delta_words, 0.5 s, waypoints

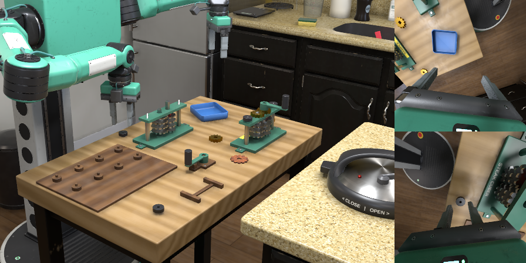R -221 648 1570, 1 100 0, 98 -1 -19, 38. L 77 496 1853, 0 100 -2, -31 2 95, 110. Base. Camera 699, 1 40 92, 100 -1 0

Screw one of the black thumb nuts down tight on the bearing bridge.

R right 1 down 34 cw 1 L right 0 B500500500
